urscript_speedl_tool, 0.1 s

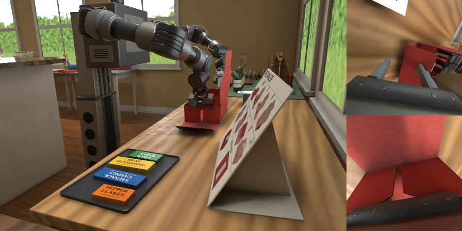R 131 328 1151, 13 93 34, -95 2 32, 60. L 257 276 1439, -18 79 -59, -25 -61 -75, 71. Base. Camera 1146, -1 26 96, 100 3 0

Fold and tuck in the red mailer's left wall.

speedl(in_tool([0.000, 0.000, 0.000, 0.00, 0.00, 0.00]), a=5) # right
rq_move(117) # right
speedl(in_tool([-0.016, 0.118, 0.052, -0.14, 0.40, 0.06]), a=5) # left
rq_move(91) # left
set_base([0.000, 0.000, 0.00])
